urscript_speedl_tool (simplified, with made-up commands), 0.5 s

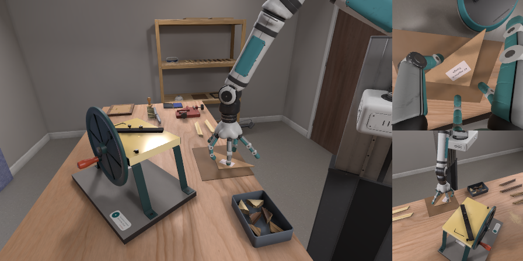R 119 451 769, 0 100 0, -62 0 -79, 96, tips 0 -56 147, 113 -37 129, 33 45 147, -33 45 146, -112 -37 129. Camera 498, -1 41 91, 100 1 0

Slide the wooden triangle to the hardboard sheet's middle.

speedl(in_tool([0.001, -0.002, 0.012, 0.00, 0.00, 0.00]), a=5)
rq_move(100)
set_thumb([0.000, 0.000, 0.000])
set_index([0.000, 0.000, 0.000])
set_middle([0.000, 0.000, 0.000])
set_ring([0.000, 0.000, 0.000])
set_little([0.000, 0.000, 0.000])
